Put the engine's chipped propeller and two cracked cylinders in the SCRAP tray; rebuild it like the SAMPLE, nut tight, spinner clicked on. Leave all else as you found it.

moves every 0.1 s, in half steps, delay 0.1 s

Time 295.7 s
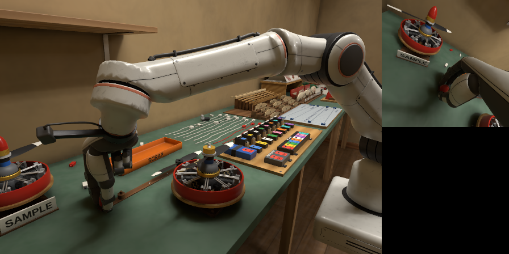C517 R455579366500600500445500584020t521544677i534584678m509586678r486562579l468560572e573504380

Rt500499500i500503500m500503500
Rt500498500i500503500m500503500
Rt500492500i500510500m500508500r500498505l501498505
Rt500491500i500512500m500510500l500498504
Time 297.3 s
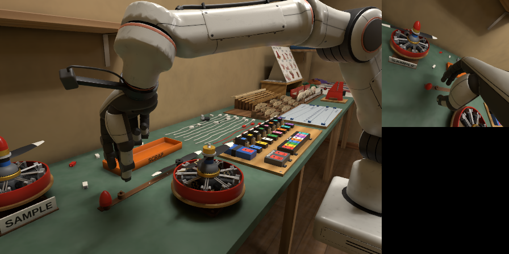C517 R467559369499600499448500586044t521534677i533599678m509599678r486557594l470556584e583492383

R605462522501508498500
R604464524501508498500
R602464523500508496500
R602464523500508496500
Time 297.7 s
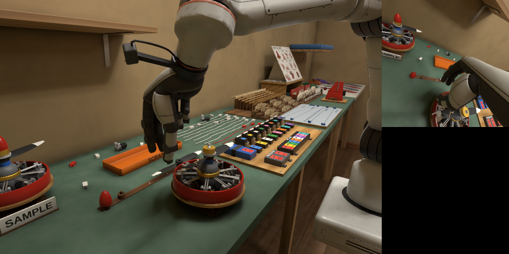C517 R490551374498600499453500588044t521534677i533599678m509599678r486557594l470555585e602479389

R599464523502508497500
R596466521502506497500
R577480516500506496500
R554502513
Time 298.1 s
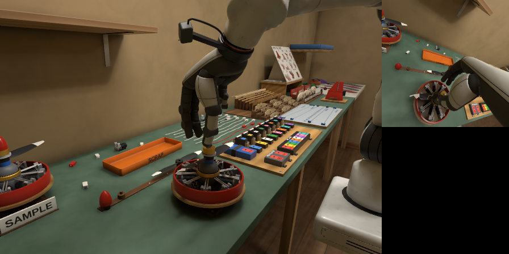C517 R510544379499600500457500590044t521534677i533599678m509599678r486557594l470555585e620472396

R531512508
R514508504501502498500
hold
hold
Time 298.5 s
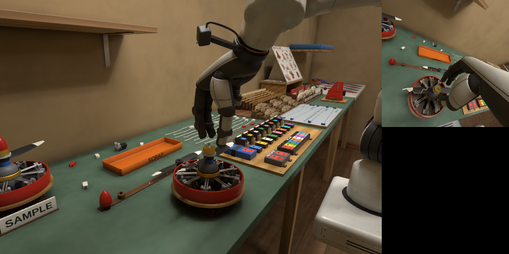C517 R516545380499600500459500591044t521534677i533599678m509599678r486557594l470555585e625471399

hold
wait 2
R501500503
hold
R502500501
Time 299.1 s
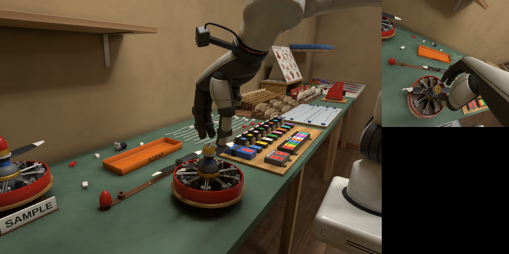C517 R516545380500600500459500591044t521534677i533599678m509599678r486557594l470555585e625471398

hold
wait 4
R494506494503500502500
R488516490506500502500
R491524492
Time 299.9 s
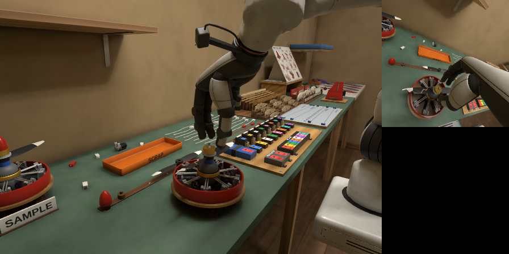C517 R515546380499600501459499591044t521534677i533599678m509599678r486557594l470555585e624471398

R498522499502500501500
R503514502
hold
hold
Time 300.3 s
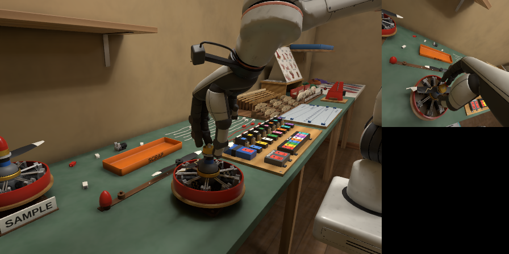C517 R514551379499600503459497591044t521534677i533599678m509599678r486557594l470555585e622471396

hold
Rt500503500i500497500m500498500
Rt500508500i500492500m500492500
Rt500512500i500488500m500489500
Rt500511500i500488500m500488500
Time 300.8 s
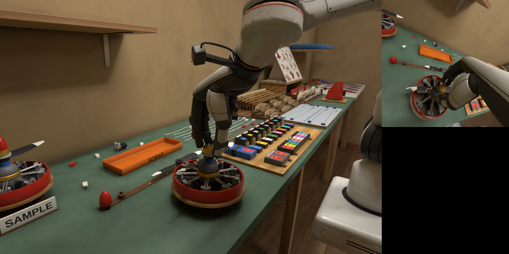C517 R514551379499600503459497591037t521537677i533595678m509596678r486557594l470555585e622471396

Rt501503499i500498499m500498499
Rt502514495i499493497m500495497r500501497l500501497
Rt504532487i497485494m499487493r500500496l501500496
Rt504536485i497481493m499484492r500500496l501501496
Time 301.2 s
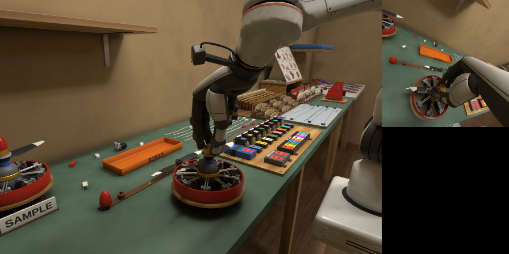C517 R514551379499600503459497591021t522547676i534589678m509588677r486557593l470556584e622471396

Rt504536485i497479492m499482492r500500496l501501496
R501496503t505539483i496476492m500481492r500500496l501501496
Rt506541481i496476491m500481492r500500496l500501497
Rr500501496l500500497
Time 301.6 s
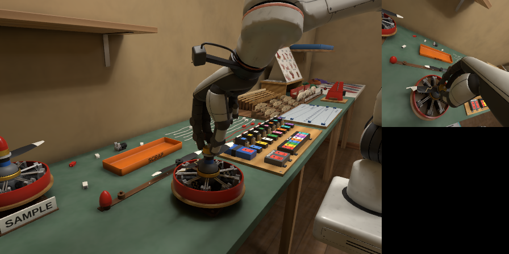C517 R514551379499600503459497591016t521549675i534587677m508585676r486557587l471557578e622471396

Rr499501496l500501497
R499498502499496502500
R499498502499484502500r499501497l500501497
R501500503500470500500
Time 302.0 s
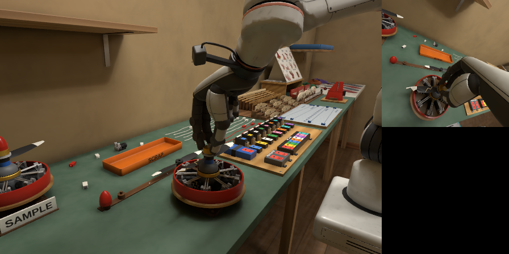C517 R514551379499600503458497591015t521549675i535587677m508585676r486558583l470558575e623471397

R501500503500464500500r500502498l500501498
R499502502499462502500
R500500500499462502500
R498500499499462502500t500541481m501486493r499502499
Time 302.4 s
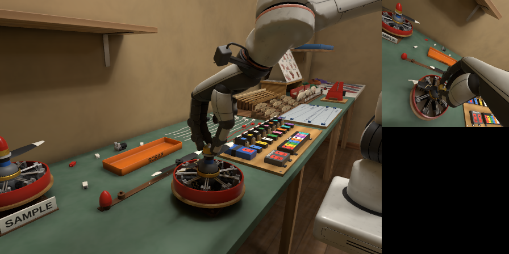C517 R514551379499600503438497578015t525549675i535587678m507582676r486559580l469559572e630470401

R497500501499462502500
R497500498499460502500t497541481i495475490
R497500498499460502500
R497500498499460502500
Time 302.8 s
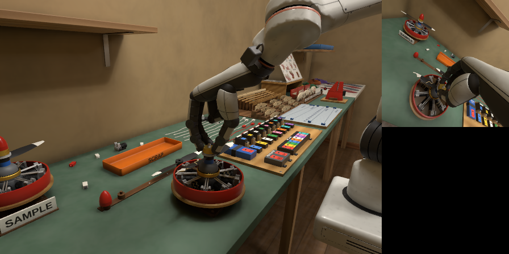C517 R515551380498600503419497559014t527549675i535588678m508582675r485561580l469559572e638470405

R497500498499460502500t496541481m500487493
R498502499497462501500
R498502499497462501500t501539482i494478491m500484492
R499502502497464501500
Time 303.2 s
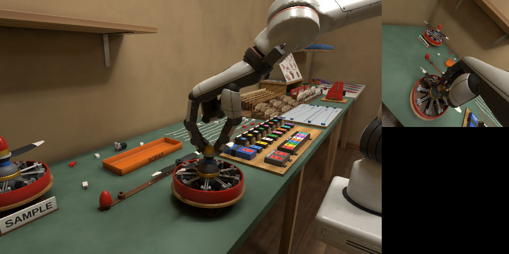C517 R514551379497600502406497534015t519550674i536586677m508586676r485561580l469559572e644470407

R499502502499478502500t507538483
Rt508539483i495477491m500481491
hold
Rt509539482
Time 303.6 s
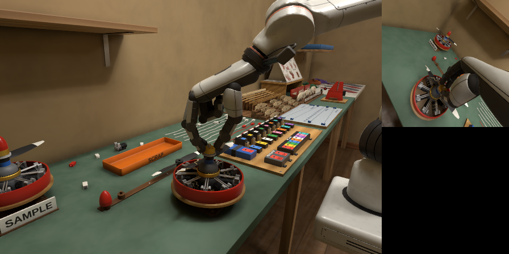C517 R514551379497600502402497517015t517550674i534586677m508586676r485561580l469559572e646470407

Rt507530488i496482494m500486494
Rt502511497i499494498m500495498
Rt499500500i500501500m500501500
Rt500499500
Rt500499499i500502500m500502500
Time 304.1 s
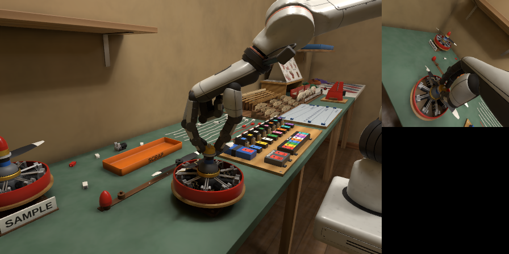C517 R514551379497600501402497517017t517548675i535587678m508586677r485561580l469559572e646470407

Rt500499499i500502500m500503500
Rt501494500i500506500m500507500r500499502l500499502
Rt503489501i499509500m500510501
Rt504490502i499506500m501506501r500497508l501497507
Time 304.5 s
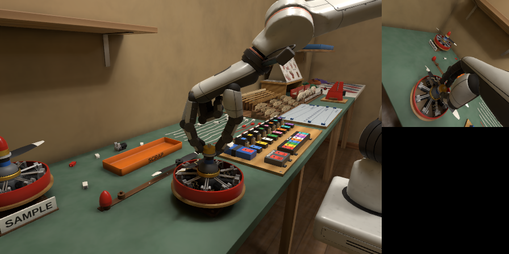C517 R514551379497600501402497517025t517545674i535591678m508591677r485560580l469559572e646470407

Rt503495502r500498506l501499504
R499498502l501498507
R483498504498500496500r500500503l501499506
R469498508497500493500
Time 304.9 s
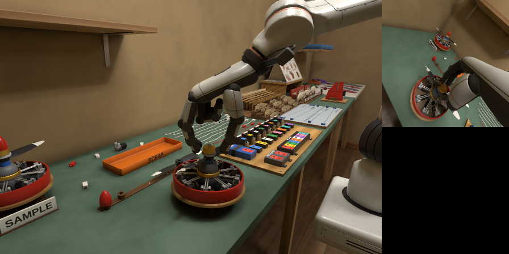C517 R514551379497600501402497517041t521535677i534597678m509597677r485558587l469556579e646470407

R472500518r500500503
R483498527r500500503l501500501
R481498530t500509498r500500503
R469500526t500512498
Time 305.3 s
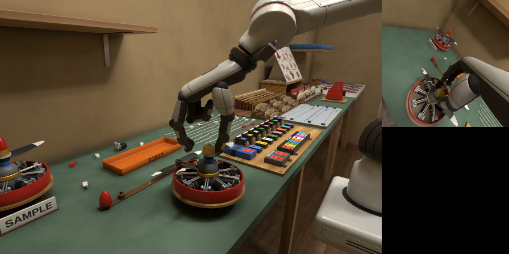C517 R509551382500600500402500517049t521527678i534597678m509597677r486558591l470555584e641470405

R457500515t502514498r500499502
R451498502500500500500t505514498
R464498470t505509499
R485498445t501499500
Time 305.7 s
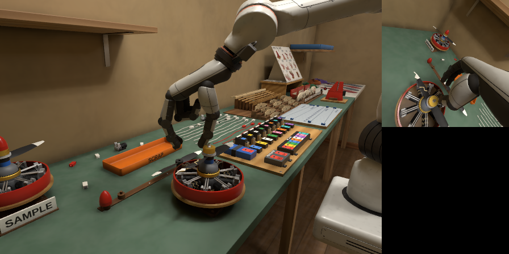C517 R501551385501600500401501517037t521539676i534597678m509597677r486557594l470555584e633470404

R516496453t500495501
R540498478501500503500
R547496497t499497501
R543498504t498495501
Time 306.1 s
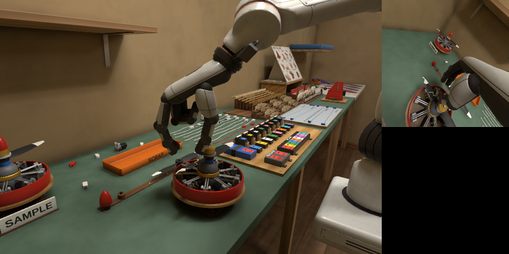C517 R501551377501600500401501517037t522538676i534597678m509597677r486557594l470555584e633470403

R534500517t495492501
R527502529t493490501
R511502538t489492501
R496500540t488498500
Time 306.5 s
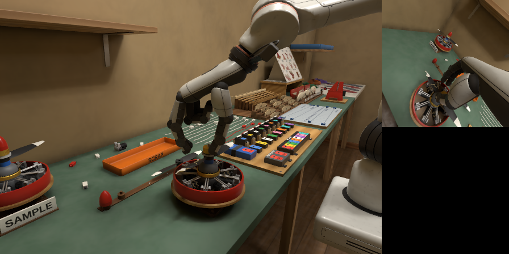C517 R508550377499600500402499517038t529537676i534597678m509597677r486557594l470555584e640470405

R480500532t492504499
R469498523t496507499
R460498515t501508499
R456498505t503508500
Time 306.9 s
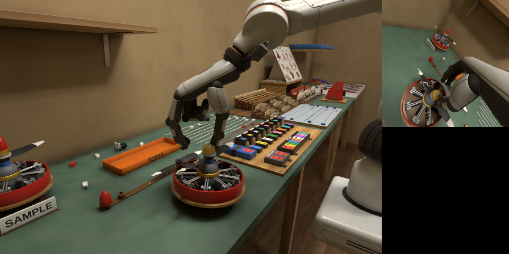C517 R506551385500600500401500517046t514529677i534597678m509597677r486557594l470555584e638470405

R465500473t505505500
R484500447t504501500
R516498453t504499500
R540496478
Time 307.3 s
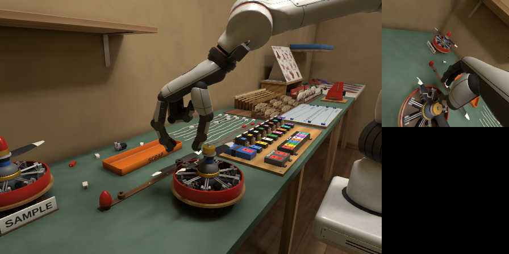C517 R498551379501600500401501517039t519537676i534597678m509597677r486557594l470555584e630470403

R547496497
R543498506t498496501
R534500517t495493501
R525500528t493492501
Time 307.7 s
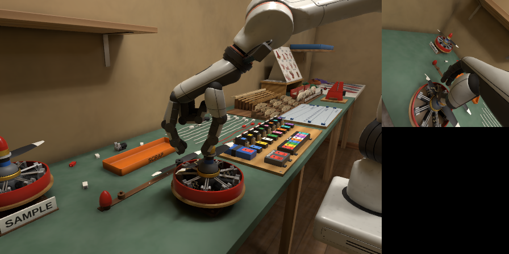C517 R506550376499600500402499517034t527542676i534597678m509597677r486557594l470555584e638470405

R511502538t490493500
R496500540t489499500
R480500532t491505499
R469500523t495508499
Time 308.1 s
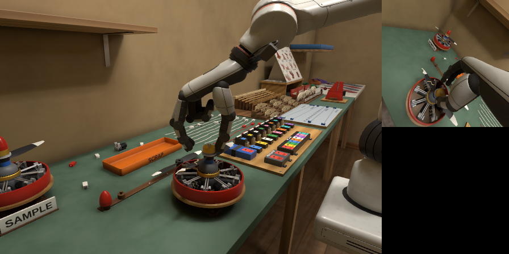C517 R509551382500600500402500517049t520527677i534597678m509597677r486557594l470555584e641470405

R457500515t500509499
R455498504t503508499
R467498474t504504500
R487498446t505500500
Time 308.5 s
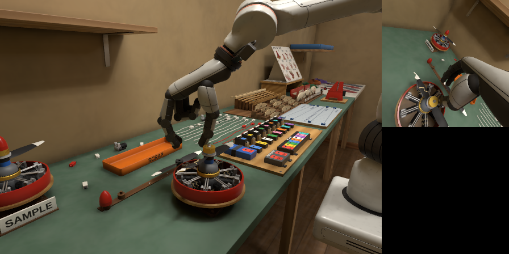C517 R500551385501600500401501517039t516536676i534597678m509597677r486557594l470555584e633470404

R515498455
R538498477
R547496497
R544498505t499494501
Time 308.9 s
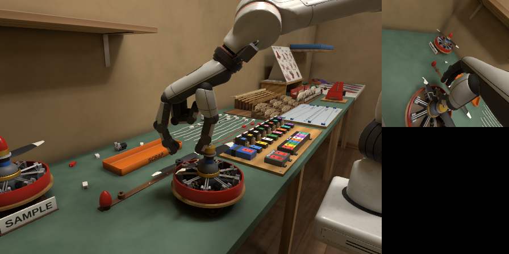C517 R502551376500600500401500517035t522541675i534597678m509597677r486557594l470555584e633470403

R536498518t496492502
R529500526t493491502
R530502519t490493501
R532500509t490498500
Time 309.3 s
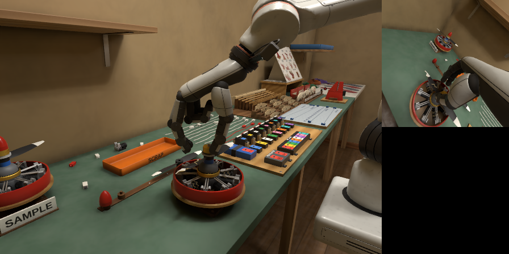C517 R509550378499600500402499517042t527534677i534597678m509597677r486557594l470555584e641470405

R523498501t495501499
Rt501503499
R502500501t503503499
Rt503502500
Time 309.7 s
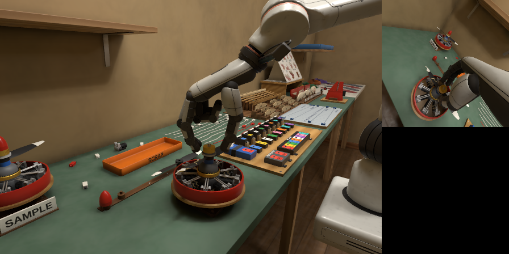C517 R514550379500600500401500517043t518533677i534597678m509597677r486557594l470555584e645470407

R499498502
R485498505
R473500509
R475500520
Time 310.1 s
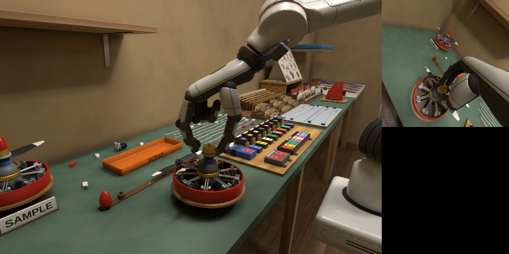C517 R512550379500600500401500517040t521535676i534597678m509597677r486557594l470555584e643470406

R484498528
R481498530t499508499
R468500524t499511498
R457500515t502514498
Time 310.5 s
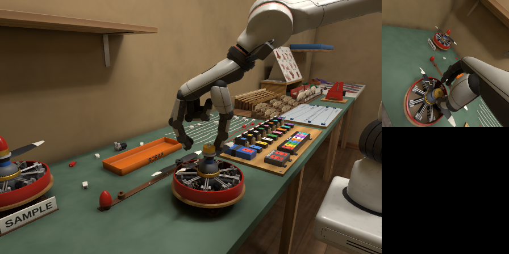C517 R508550384501600500401501517049t520527677i534597678m509597677r486557594l470555584e640470405

R453498503t505514498
R464498470t505509499
R485498445t501499501
R516496453t500495501
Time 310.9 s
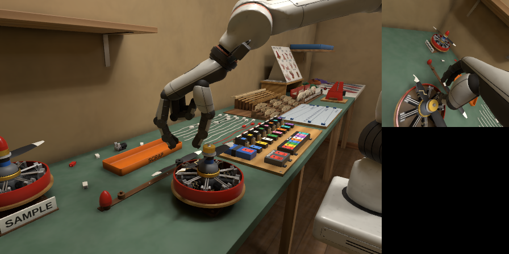C517 R499550385501600500401501517035t521541675i534597678m509597677r486557594l470555584e631470403

R540496478t499495501
R547496497
R542498505t498494501
R534500517t495492501
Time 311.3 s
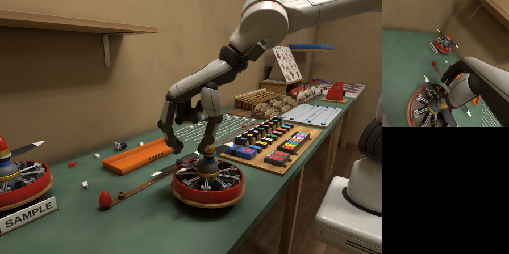C517 R503550376500600500401500517034t524542676i534597678m509597677r486557594l470555584e636470404

R525502528t493490501
R512502536t489491501
R497500541t488497500
R481500533t491504499
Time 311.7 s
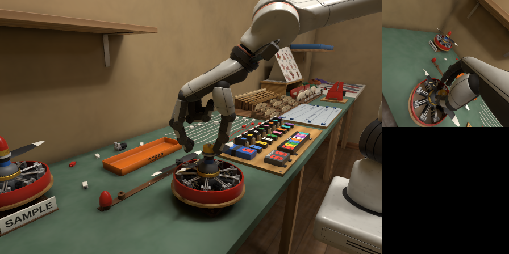C517 R509550379500600500402500518045t527531677i534597678m509597677r486557594l470555584e641470406

R469500523t495507499
R458500514t500508499
R455498504t503507499
R467498474t505505500
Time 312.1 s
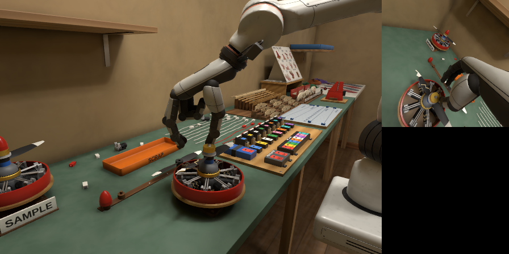C517 R503550385500600500401500517043t515533676i534597678m509597677r486557594l470555584e636470404

R486498448t505501500
R516498453
R539498475
R547496497
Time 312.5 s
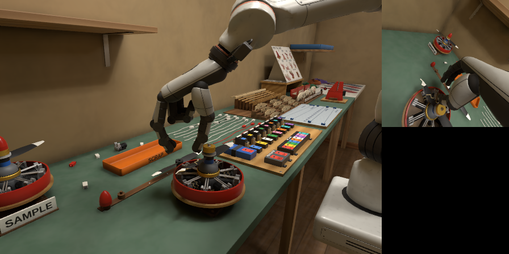C517 R499550377501600500401501517039t521537676i534597678m509597677r486557594l470555584e631470403

R543498506t499495501
R534500517t496492502
R527500529t493491502
R511500538t490493501
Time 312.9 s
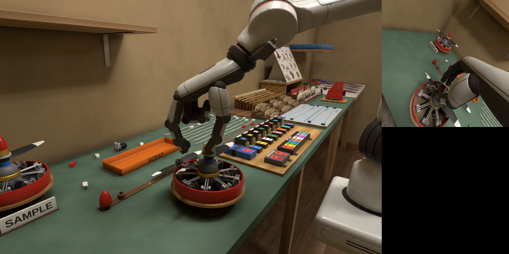C517 R508550377499600500402499517036t528539676i534597678m509597677r486557594l470555584e639470405

R496500540t489498500
R480500532t491504499
R469500523t496508499
R460500515t500509499
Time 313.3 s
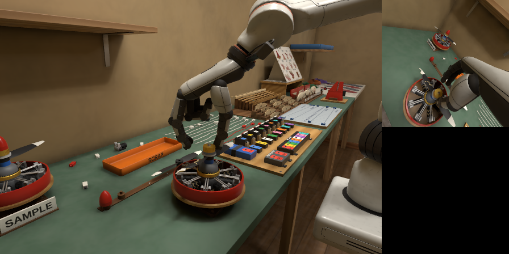C517 R508550384500600500401500517048t516527678i534597678m509597677r486557594l470555584e640470405

R455498504t504509499
R467498474t505505499
R486498448t504500500
R516498453t503498500
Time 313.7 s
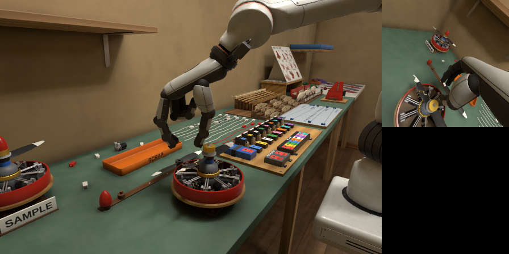C517 R499550383501600500401501517038t518538676i534597678m509597677r486557594l470555584e632470403

R538498477
R547496497
R543498506t499494501
R536498518t495492502
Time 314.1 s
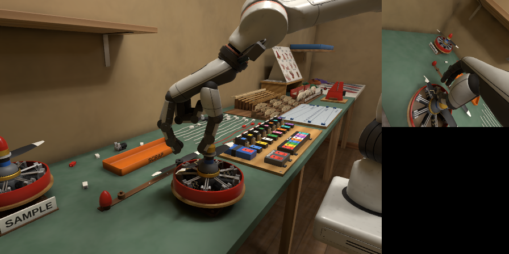C517 R504550376499600500401499517034t525542675i534597678m509597677r486557594l470555584e635470404

R529500526t493491502
R532502520t489493501
R532500509t489499500
R523498501t496501499
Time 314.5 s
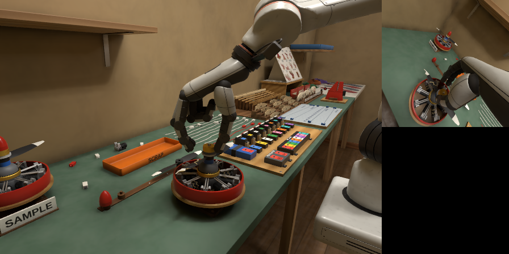C517 R510550379500600500402500517044t525532678i534597678m509597677r486557594l470555584e642470406

Rt502503499
Rt504503499
Rt503502500
R499500502
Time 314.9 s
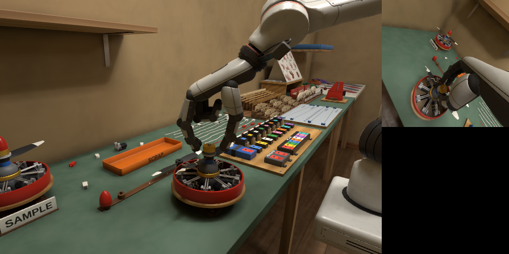C517 R514550379500600500401500517041t520535676i534597678m509597677r486557594l470555584e645470407

R485500505
R473498509
R476498518
R484498528
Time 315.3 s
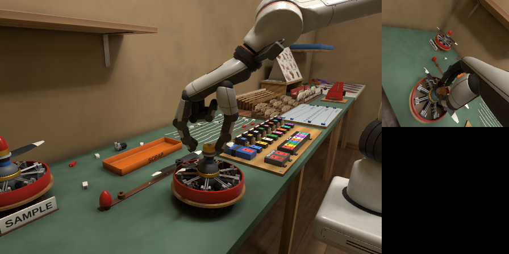C517 R510550380500600500401500517043t521533677i534597678m509597677r486557594l470555584e642470406

R479498529t499508499
R468500524t499511498
R457498515t502514498
R453498503t505514498
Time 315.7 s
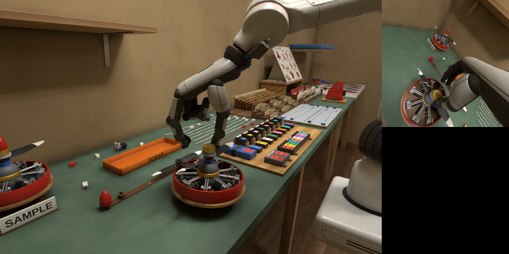C517 R506550385501600500401501517047t517528677i534597678m509597677r486557594l470555584e638470405

R464498470t505508499
R485498445t501498501
R516496453t500495501
R539498475t499495501
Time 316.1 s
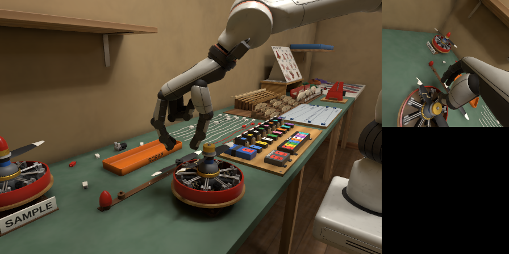C517 R498550380501600500401501517035t522541676i534597678m509597677r486557594l470555584e630470403

R548498495
R543498504
R533500519t495492501
R524500530t493492501
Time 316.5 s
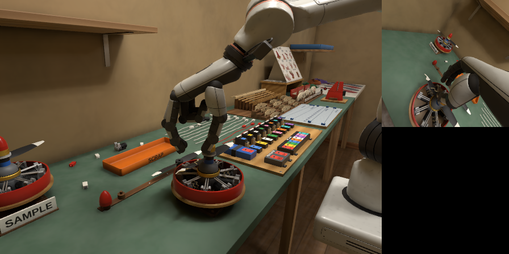C517 R505550376499600500402499517034t526542676i534597678m509597677r486557594l470555584e638470405

R511500538t490493501
R497500538t489499500
R481500533t492505499
R468498524t496508498
